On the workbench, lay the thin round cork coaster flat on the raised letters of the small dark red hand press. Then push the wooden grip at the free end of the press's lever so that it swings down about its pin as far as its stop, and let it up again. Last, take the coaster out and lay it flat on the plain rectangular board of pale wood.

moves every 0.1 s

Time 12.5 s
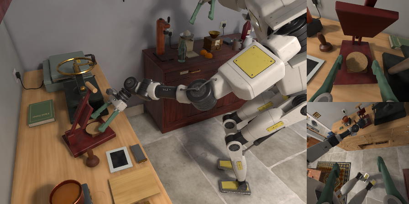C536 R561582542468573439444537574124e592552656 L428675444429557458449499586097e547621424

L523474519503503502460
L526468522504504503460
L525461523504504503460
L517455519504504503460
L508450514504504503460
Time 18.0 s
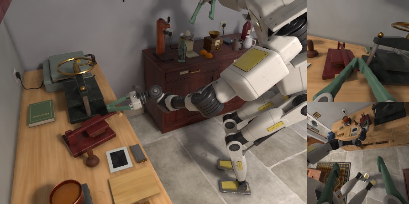C536 R562582542468573439444537574124e592552656 L438668463405517475473492596000e552628423

L502512500499500501500
L502516500
L503519500498500501500
L503518499498500502500
L503518499
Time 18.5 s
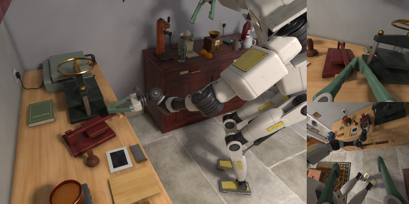C536 R562582542468573439444537574124e592552656 L438670463404514474473493596000e553630425

L503517499499500501500
L503517499
hold
hold
L503521499
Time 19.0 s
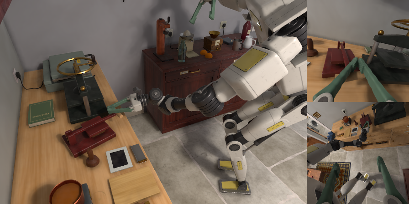C536 R562582542468573439444537574124e592552656 L438671463404514474473492596000e553630426

L503524499
hold
hold
hold
L504513498499500499500
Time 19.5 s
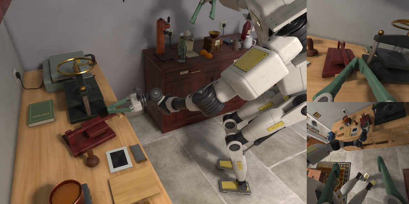C536 R563582542468573439444537574124e592552656 L438671463404515474473492596000e553630426

L505501498500500497500
L504482496502500495500
L502465494505500493500
L498459492506500492500
L494459491506500491500
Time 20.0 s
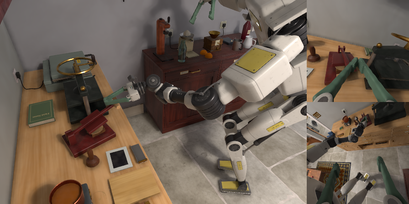C536 R562582542468573439444537574124e592552656 L436653460407528476472488595000e551623414

L490462490506501492500
L488464489506501492500
L486467488505500493500
L484469486505500493500e499498500
L481471485505500493500e496496505
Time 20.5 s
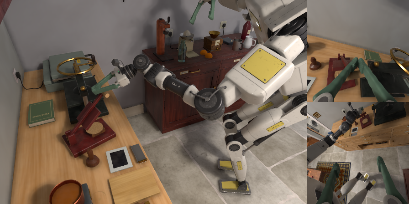C536 R561582542468573440444537574124e592552656 L427633452412543480470482594000e551621408

L478472483506500493500e493497514
L479475484506501493500
L483477486504501495500
L494478495502500497500
L512477509
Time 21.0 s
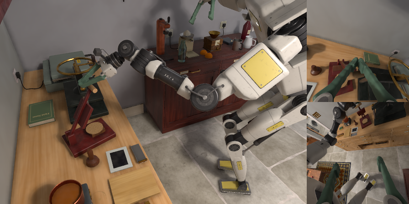C536 R561582542468573440444537574124e592552656 L419619446416552484468478592000e546618416

L525476520
L535480528500499499500
L537492528499498498540
L533515521496497497540
L524538511494496496540
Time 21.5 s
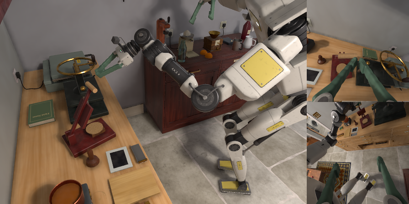C536 R562582542468573439444537574124e592552656 L437617458418554480465482592011e548620415

L514551501494495495540
L507556495494495495540
L504557495494496495540
L502556493494497496540
L498554490495497496538
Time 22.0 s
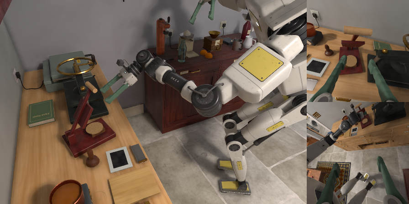C536 R561582542468573440444537574124e592552656 L439647455424556467457496590081e548619411

L491552485496497497500
L484548482497498498500e501506510
L479541479e501506511
L479533480500500499500e499503509
L481522483e497500508
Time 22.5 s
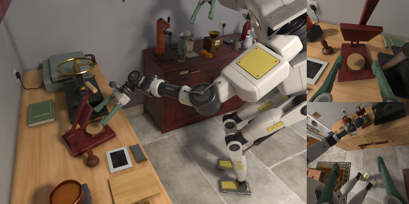C536 R561582542468573440444537574124e592552656 L430669445427557462454500589098e548621416

L486515488
L491508492
hold
L499501500
hold
hold
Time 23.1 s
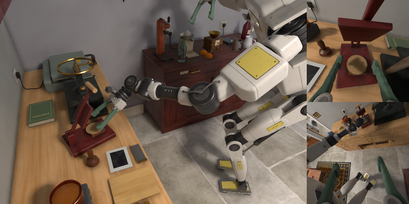C536 R561582542468573439444537574124e592552656 L427672443427557463455500589098e548620418

L496505498
L491511496
L490514496
L492513496
L496511498
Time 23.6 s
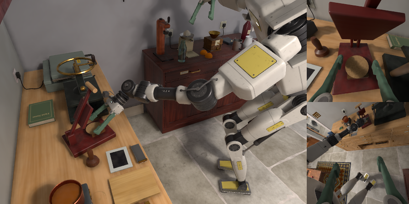C536 R561582542468573440444537574124e592552656 L423678441427557463455500589098e546620422

L498509499500500500500
hold
hold
hold
L501500500500500500478
hold
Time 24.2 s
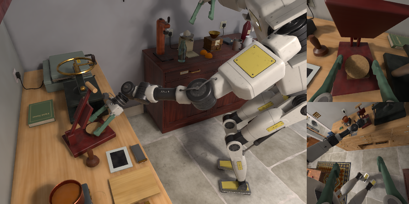C536 R561582542468573439444537574124e592552656 L423679441427557463455500589096e546620423

L500501500
hold
hold
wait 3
L501494500
L503488500
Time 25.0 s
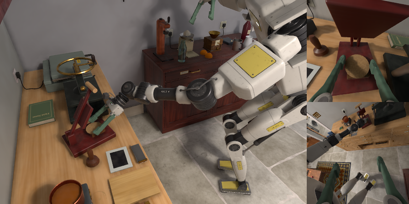C536 R561582542468573439444537574124e592552656 L423679441427557463455500589082e546620423

L512487500
L524491500
L536494494
L542495486
L542498473
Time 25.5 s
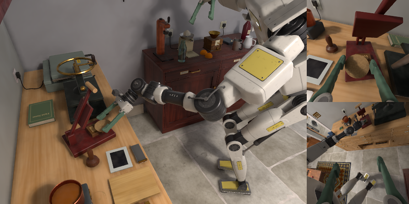C536 R561582542468573439444537574124e592552656 L437674438427557463455500589082e553623407

L538499464
L533500457500500499500
L529501453
L525502451e534501461
L523502451500501500500e534499465
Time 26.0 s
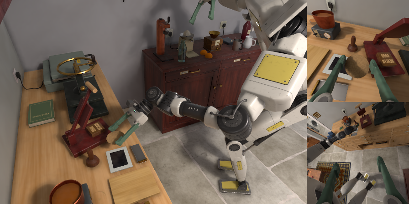C536 R561582542468573439444537574124e592552656 L454674416427558463455500589082e570624383

L521503451
L519503450
L520505450500500499500
L522504451
L524505453500500499500
